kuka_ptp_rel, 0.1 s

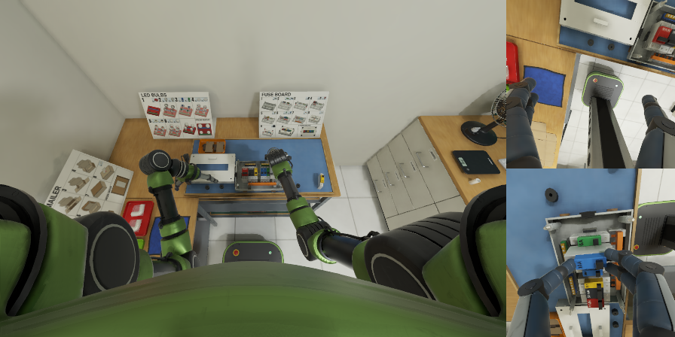R joints -17 6 82 -15 -48 -158, 556 -105 139, 3 -2 -100, -100 -1 -3, 40, tips 0 -29 146, 12 28 146, -12 28 146. L joints 17 -9 124 43 -112 99, 394 247 294, 4 2 -100, 16 -99 -1, 126, tips 0 84 140, 12 -83 141, -12 -83 142. Torso joints 841. Base. Head 0 63. Camera 96 1 1027, 45 0 -89, 0 -100 0

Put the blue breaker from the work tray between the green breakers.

R: PTP_REL {A1 0.01, A2 0.28, A3 -1.97, A4 -0.50, A5 1.62, A6 0.68}
R: GRIP(25.1)
